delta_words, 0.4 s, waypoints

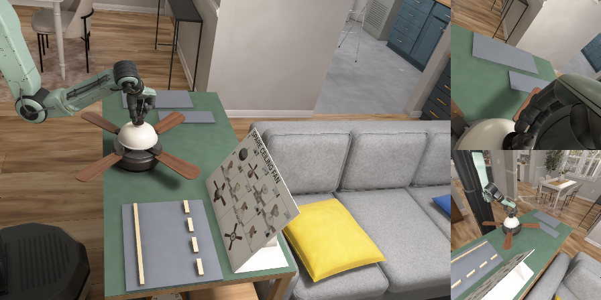R -196 802 1199, 0 100 0, 32 0 95, 21, tips 20 35 149, 31 75 150, 9 75 150, -13 48 79. Base. Camera 1014, 10 60 79, 99 -16 0

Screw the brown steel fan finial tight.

R away 1 cw 17 close 16t500506499i500495500m499495499r500500499 B500500500
